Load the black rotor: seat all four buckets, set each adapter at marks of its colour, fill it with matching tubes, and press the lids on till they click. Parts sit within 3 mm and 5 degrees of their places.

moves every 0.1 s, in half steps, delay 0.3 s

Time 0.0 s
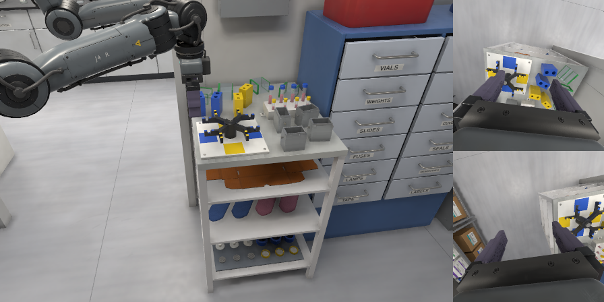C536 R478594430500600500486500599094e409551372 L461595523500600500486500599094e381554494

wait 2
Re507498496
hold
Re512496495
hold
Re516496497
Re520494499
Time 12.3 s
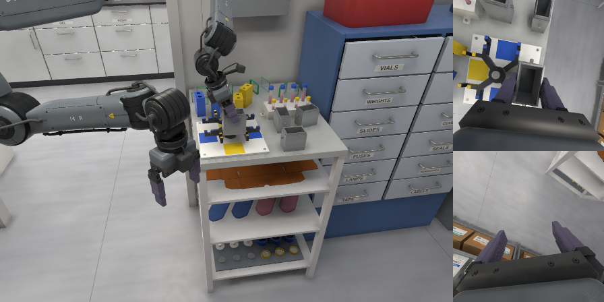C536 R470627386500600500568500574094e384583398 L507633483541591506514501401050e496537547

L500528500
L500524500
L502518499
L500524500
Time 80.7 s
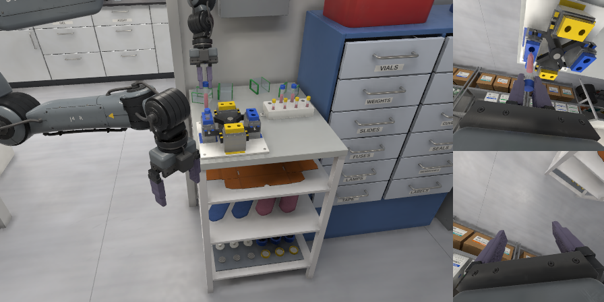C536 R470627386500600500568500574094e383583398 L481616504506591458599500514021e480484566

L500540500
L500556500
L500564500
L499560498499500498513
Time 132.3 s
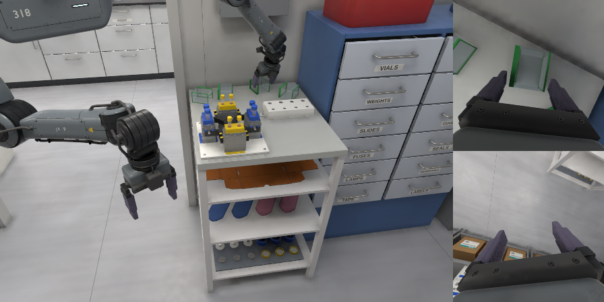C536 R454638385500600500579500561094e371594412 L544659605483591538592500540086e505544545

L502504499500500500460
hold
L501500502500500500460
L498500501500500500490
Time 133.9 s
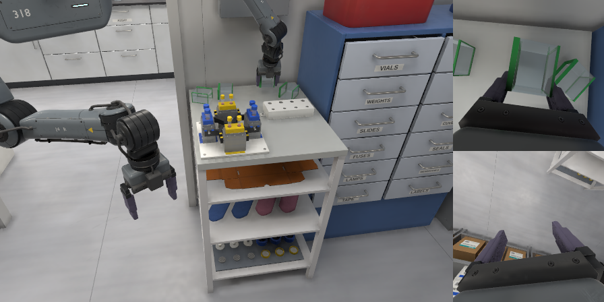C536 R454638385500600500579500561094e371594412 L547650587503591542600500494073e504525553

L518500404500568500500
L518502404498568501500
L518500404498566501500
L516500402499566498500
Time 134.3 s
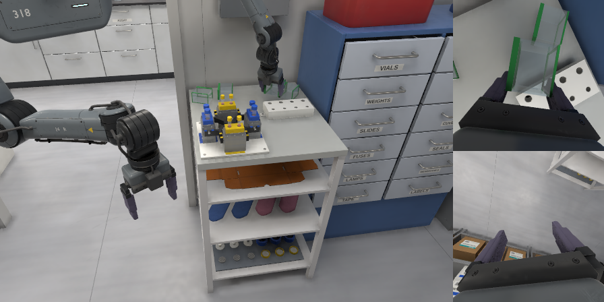C536 R454638385500600500579500561094e371594412 L551650566523590536583500445073e502521557

L514500402499568498500
L512500400500568500500
L514500399500568500500
L514500399500568500500
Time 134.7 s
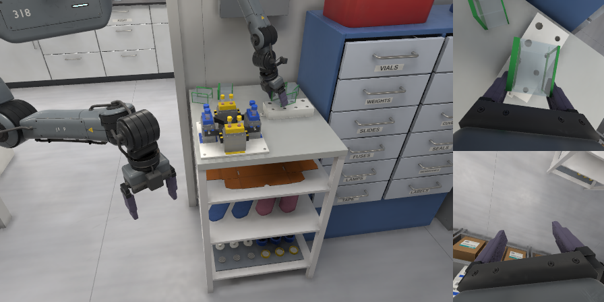C536 R454638385500600500579500561094e371594412 L555650544538591519545500411073e502520557

L511500402500568500500
L511504402498568501500
L511510402497566500500
L507530413499560498500
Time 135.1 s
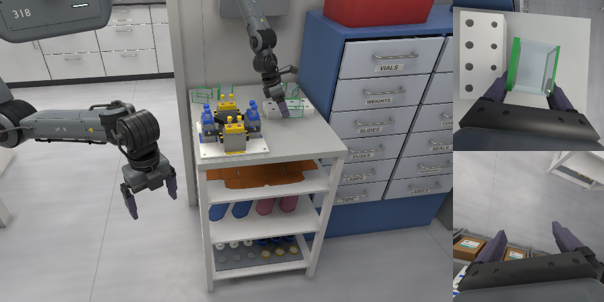C536 R454638385500600500579500561094e371594412 L558650521542591498494501400073e503522555

L506550427500550500500
L502552453500532500500e521538453
L502540480500514500500
L502520496
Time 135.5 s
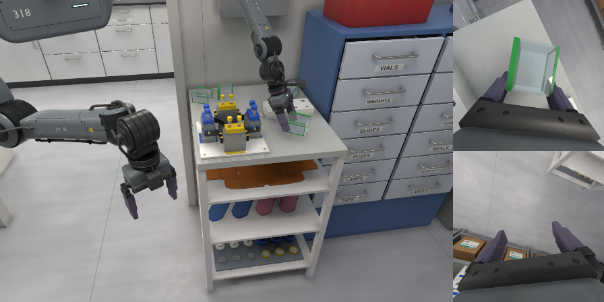C536 R454638385500600500579500561094e371594412 L560655501536591478448500415073e507527549

L498508501500500500500
hold
hold
L504506502
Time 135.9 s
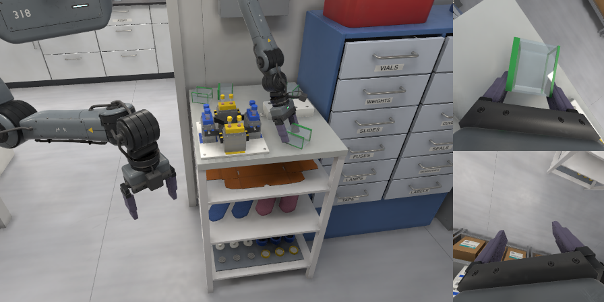C536 R454638385500600500579500561094e371594412 L560662496533591474439500421073e510534542

L505512503500498500521
L504514502
L501512502
L500508500
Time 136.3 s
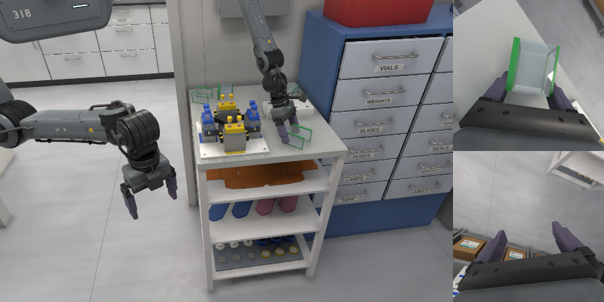C536 R454638385500600500579500561094e371594412 L561664496533591474439500421073e510535541

hold
L500500500
hold
hold
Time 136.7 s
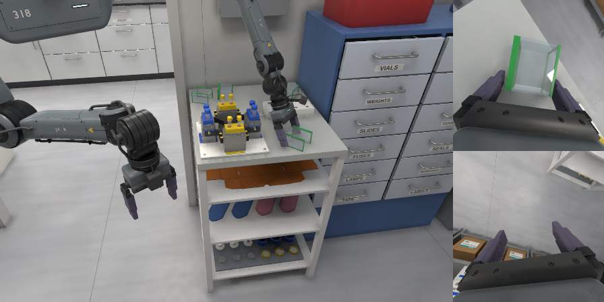C536 R454638385500600500579500561094e371594412 L561666496534591474440500420094e510536540

hold
L500478500499498498500
L502454499497494497500
L507428499498476494500
L512412495495456491500
L515424495494444487500
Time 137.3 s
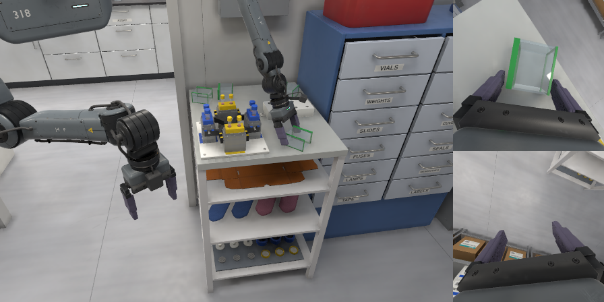C536 R454638385500600500579500561094e371594412 L561662496535590474441500419094e510535541

L516448497496434483500
L515472495496430480500
L513490497499430480500
L513500500503430482500
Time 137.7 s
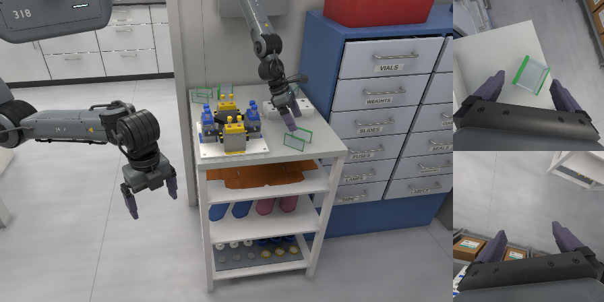C536 R454638386500600500579500561094e371594412 L564646496550586486473501404094e507527549

L513500500504430480500
L510498499507430481500e527556393
L507500502510430484500e518564377
L506506500513434484500
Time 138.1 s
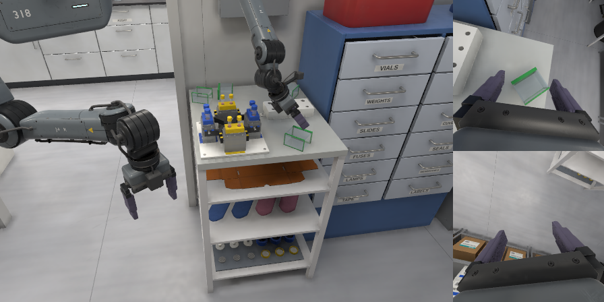C536 R454638385500600500579500561094e371594412 L567643496561577516526500403094e511532540

L500516500512440487500
L494530500509458492500
L496538501507476496500
L495528504
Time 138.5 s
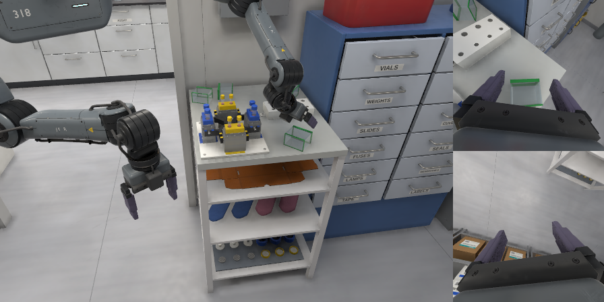C536 R454638385500600500579500561094e371594412 L569644496554568551569499428094e515545516

hold
hold
hold
L503516500
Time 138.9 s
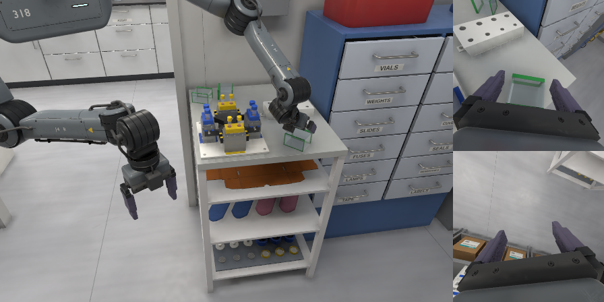C536 R454638385500600500579500561094e371594412 L568650496546564561580500440094e512554501

L504532499
L502548499
L500556500
L500550500
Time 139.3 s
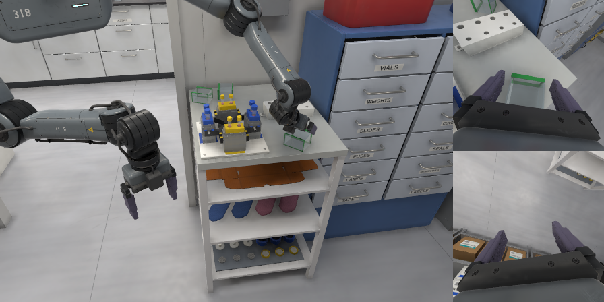C536 R454638385500600500579500561094e371594412 L568652496546564561580500440094e512555501

L500536500500500500460
L500518500500500500460
L500506500499500498460
L501500502497500500460
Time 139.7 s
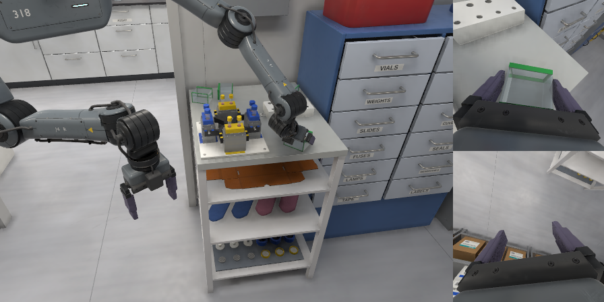C536 R454638385500600500579500561094e371594412 L569663496546564562580500440094e507562494

L500500500498500501490
L500500500500500500490
L500496500500500500490
L500480500
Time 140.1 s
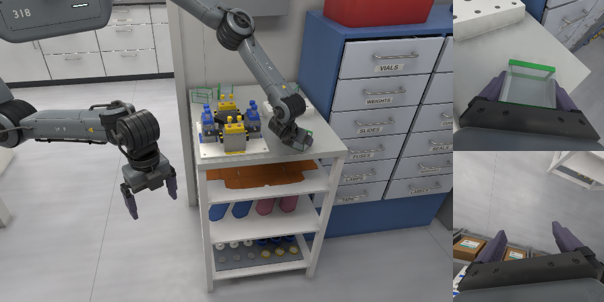C536 R454638385500600500579500561094e371594412 L569664496546564561580500440083e506563493

L500460503
L490438513492494506500
L475420526483488511500
L456416548472482519500e531414626
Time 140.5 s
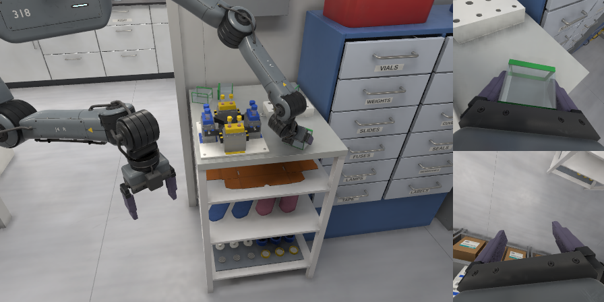C536 R454638385500600500579500561094e371594412 L568661496546564561580500440083e507562495

L437422559460476527500
L423420563451470529500
L414416560447468527500
L412426551443470525500
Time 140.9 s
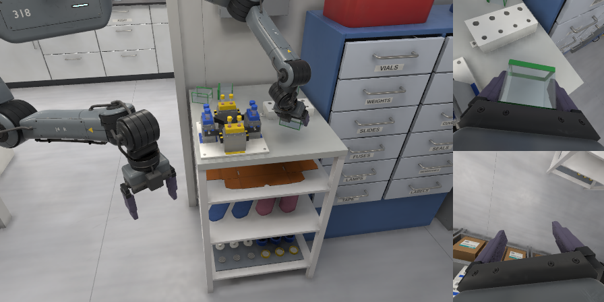C536 R454638385500600500579500561094e371594412 L561644503533579552585499448083e514548515

L409444544441470524500
L405468534439470521500e412392609
L404488526438470516500e405406592
L402496520437470512500
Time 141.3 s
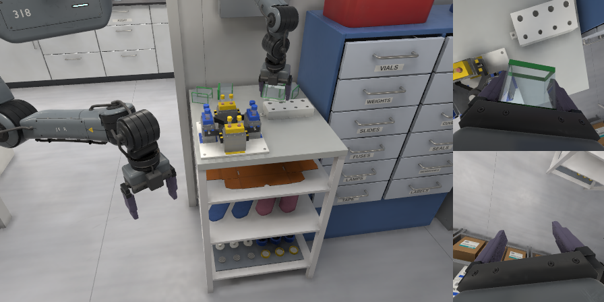C536 R454638385500600500579500561094e371594412 L542628516508598520595498469083e507523550

L401494516436470508500
L403492509436470502500
L405492505438470498500e407490551
L425494501451476497500
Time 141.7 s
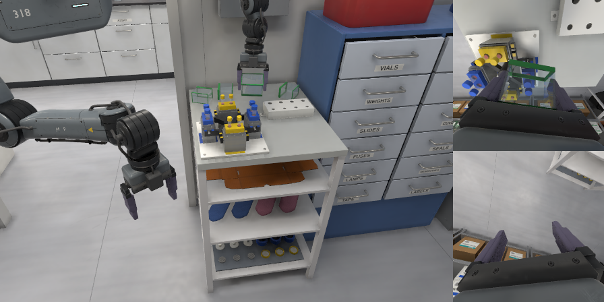C536 R454638385500600500579500561094e371594412 L521625521498597475600500492083e488502570

L450500500469484498500
L476522499485492497500
L493548501
L500554500
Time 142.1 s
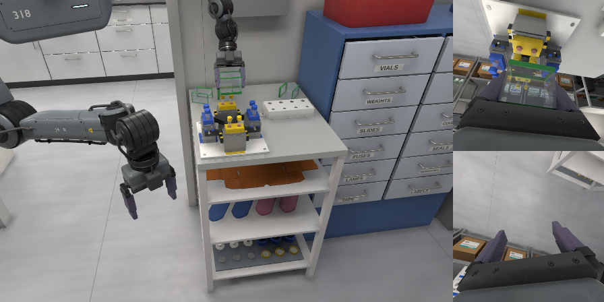C536 R453638386500600500579500561094e371594412 L502624522508580440599500512083e469498580

L501546502500500500500
L501528502
hold
hold
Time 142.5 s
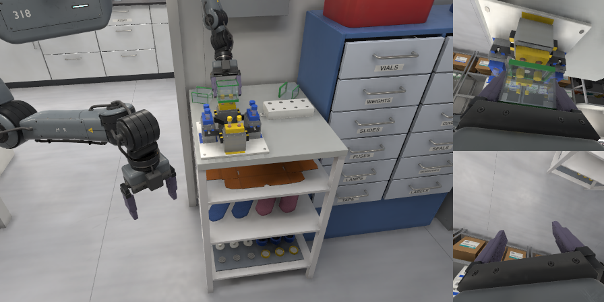C536 R454638385500600500579500561094e371594412 L501633522510577436599500514083e471506581

L496506501
L494512502501502502500
L497518500
L500522500
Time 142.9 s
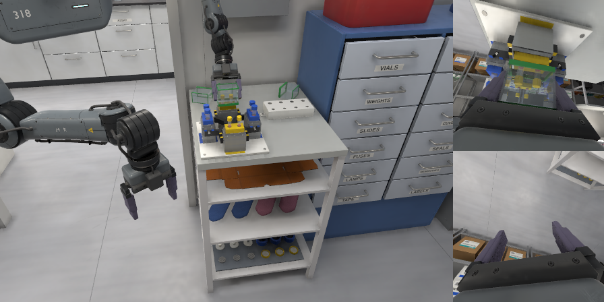C536 R454638385500600500579500561094e371594412 L501636522510577437599500515083e473509580

L504518502502500499500e546506474
L501514502e573496453
L499514498e558506461
L497514500e535510476
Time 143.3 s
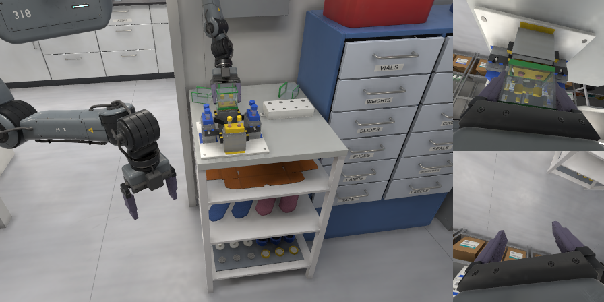C536 R454638385500600500579500561094e371594412 L500640522509577437599500514083e475512579

L497510500
L500512500
L500514500500500500500
L499516498
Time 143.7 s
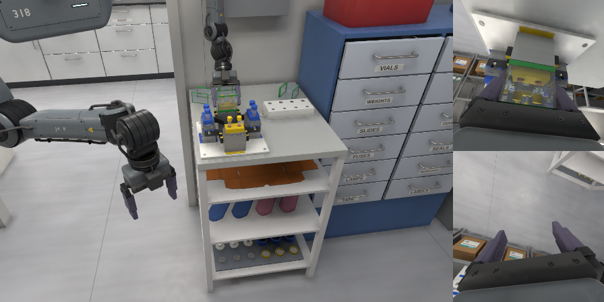C536 R454638385500600500579500561094e371594412 L500642522509577437599500514083e488512571

L499514498
hold
L499508498
L500504500e508502494
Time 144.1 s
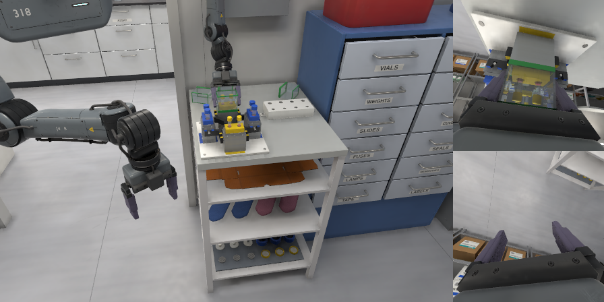C536 R454638386500600500579500561094e371594412 L500643522509577437599500514083e489513570

L500502500e508500494
Le505502496
hold
hold
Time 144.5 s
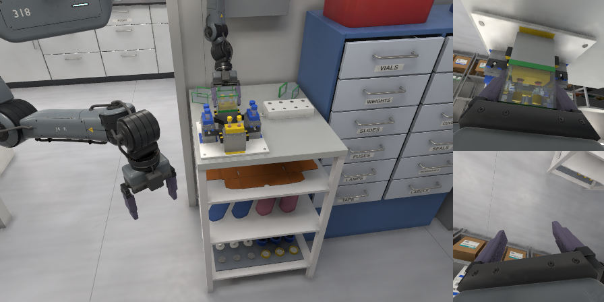C536 R454638385500600500579500561094e371594412 L500643522509577437599500514083e490513570

L500500500500500500500
hold
hold
hold
L500500500500500500511
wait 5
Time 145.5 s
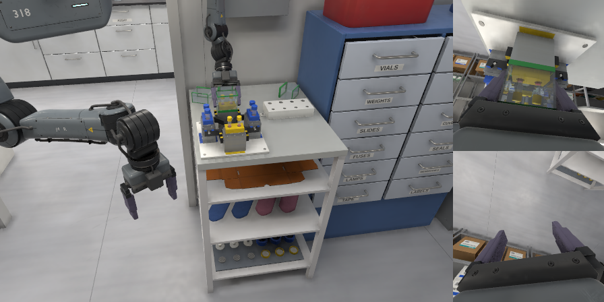C536 R454638385500600500579500561094e371594412 L500643522509577437599500514083e490513569

hold
L500484500
L500464500e485464507
L500440500e473440512
L499418498
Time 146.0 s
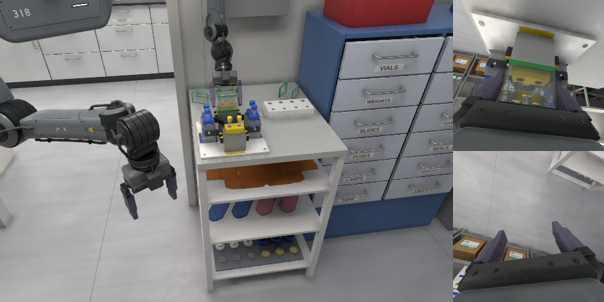C536 R454638385500600500579500561094e371594412 L500643522509577437599500514094e490513569

L500414500
L501424502500502500500
L514454514500512500500
L533490535500528500500
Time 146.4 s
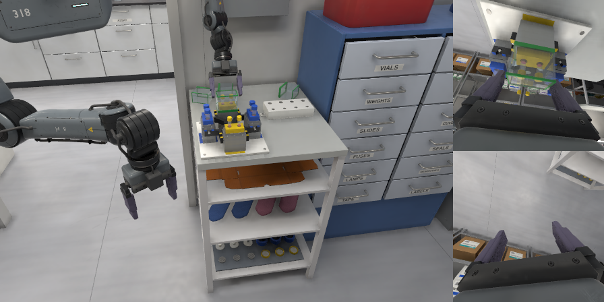C536 R454638385500600500579500561094e371594412 L500630522509577437599500514094e483500573

L546516560498546501500
L552526582498560501500
L545530593500568500500
L535532596500570500500
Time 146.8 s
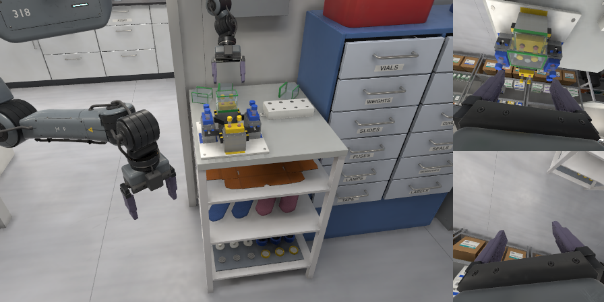C536 R454638385500600500579500561094e371594412 L503619526502578437600500503094e479490572

L519534597500570500500
L505534598500570500500
L491532594500566500500
L480528588500560500500e525556476
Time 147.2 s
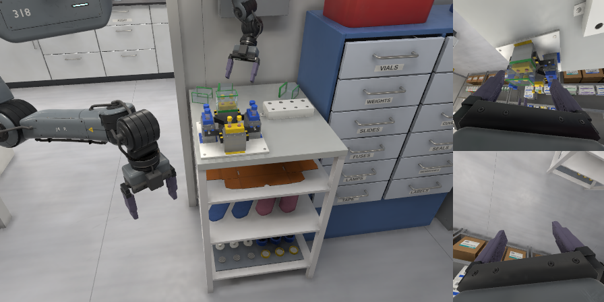C536 R454638385500600500579500561094e371594412 L513625546471577443589500455094e493501565

L473528586502556499500
L463526584502556499500
L452528588503558500500
L440540587503558503500
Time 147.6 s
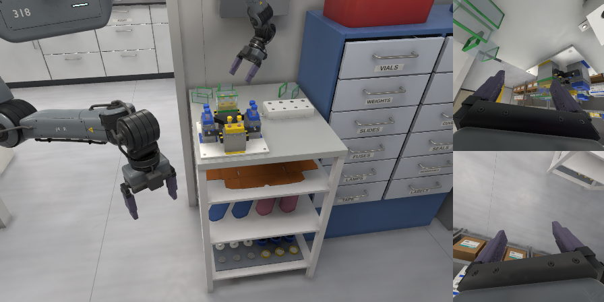C536 R454638385500600500579500561094e371594412 L512632567447577463556499417094e502514557

L434554585503558503500
L448558563501544502500
L470552536501524502500
L489534515
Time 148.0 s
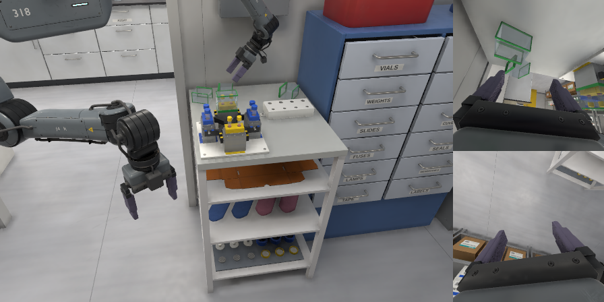C536 R454638385500600500579500561094e371594412 L503639586437577488517499402094e502529556

L497514503502504499500
hold
hold
L498514501500502500500
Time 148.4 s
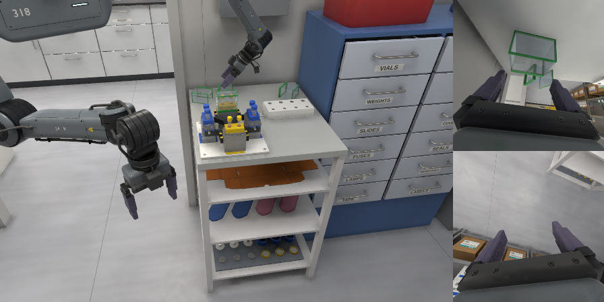C536 R454638385500600500579500561094e371594412 L496650595436576502496499400094e500539556

L497532503
L496550501
L498558501
L500550500
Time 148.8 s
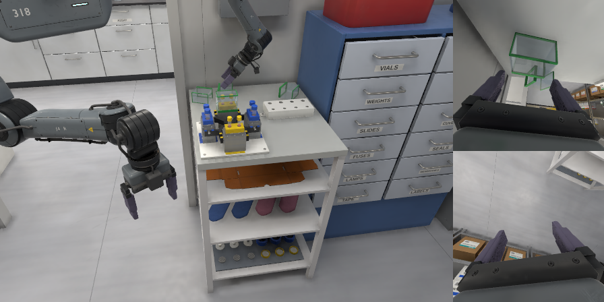C536 R454638385500600500579500561094e371594412 L496651595436577503495500400094e499540555

L502536499500502500460
L503520500500502500460
L501506502502500499460
L501500502
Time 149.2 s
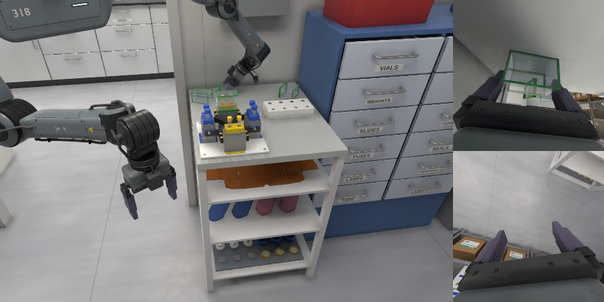C536 R454638385500600500579500561094e371594412 L495662595436577503495500400094e495557549

L501500502500500500500
L499500498498500501460
L499498498500500500490
L497480500500500500490
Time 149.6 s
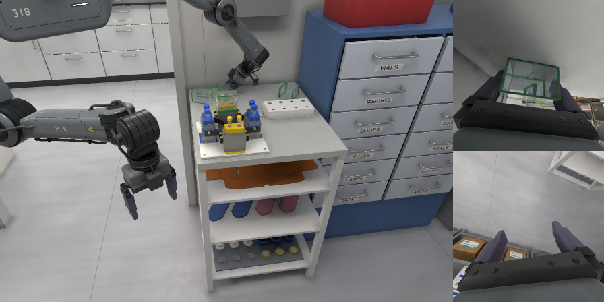C536 R454638385500600500579500561094e371593412 L495665595436577504494500400086e494560548

L497458503500500500490
L502446499500502497500e526400543
L505442488500506494500e527376540
L507442478499508493500
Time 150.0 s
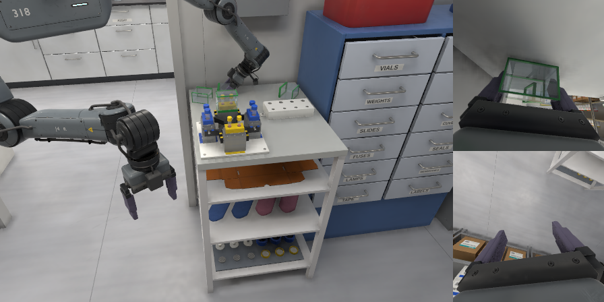C536 R454638385500600500579500561094e371594412 L495663595436577504494500400083e495558549

L507446468497510490500
L506450455494514481500
L507452444493518477500
L508452438493520477500
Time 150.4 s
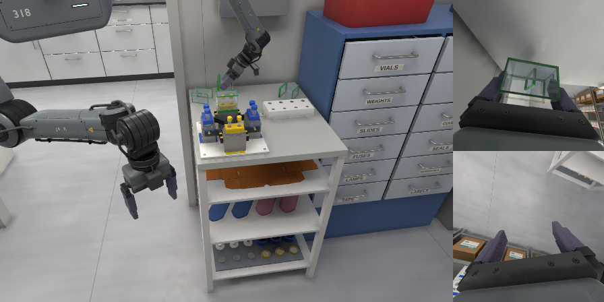C536 R454638386500600500579500561094e371594412 L496651593439579507490501401083e501533557

L507442425491526471500e501388467
L512426403487534464500e487370464
L516414386481538459500
L516410376477542457500
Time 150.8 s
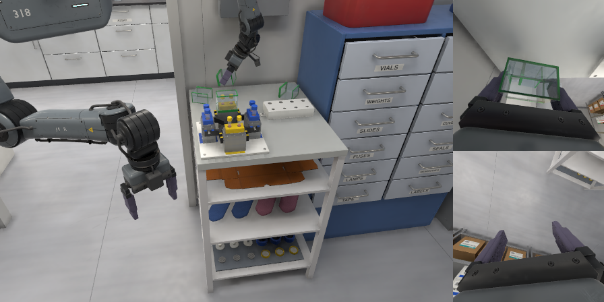C536 R454638385500600500579500561094e371594412 L498640582454588511476500403083e506507550

L515418369472544458500
L514438365468544462500
L514462365463546463500
L512484363462546464500
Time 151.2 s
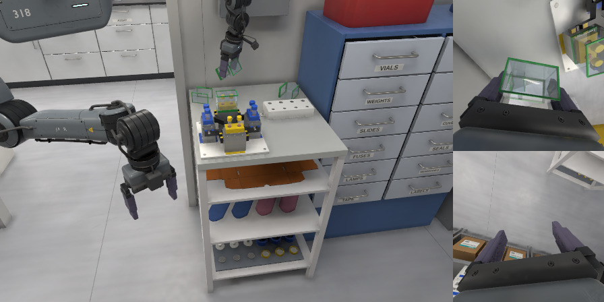C536 R454638385500600500579500561094e371594412 L502622558488599508449501414083e501478541

L510496363457546468500e507532530
L507498360455546472500
L507504360454546476500
L504516360451546479500
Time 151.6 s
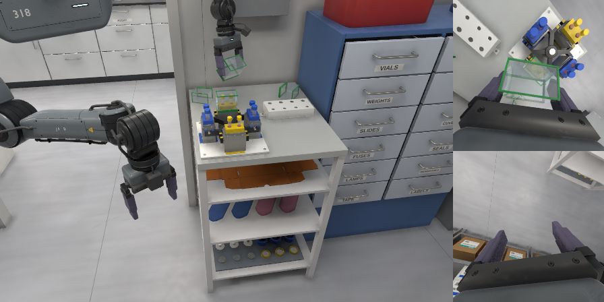C536 R454638385500600500579500561094e371594412 L505612528516597482423500436083e493468542

L502534372452542483500
L499554393460536490500
L497566426471526493500
L497572463485514497500
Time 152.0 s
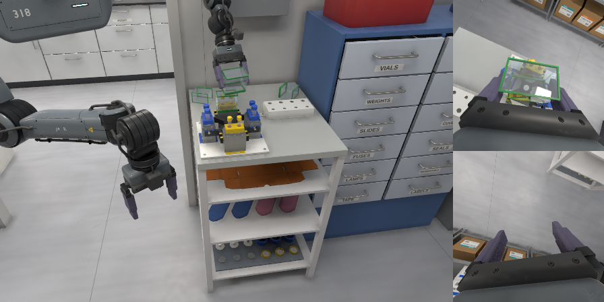C536 R454638385500600500579500561094e371594412 L507612497520580444406500466083e498483550

L498568488
L499558498
L498540501
L498520501
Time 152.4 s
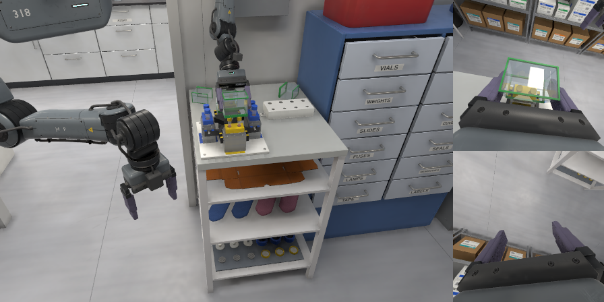C536 R454638385500600500579500561094e371594412 L507625480511564424401500485083e503509555

hold
hold
hold
L500504500
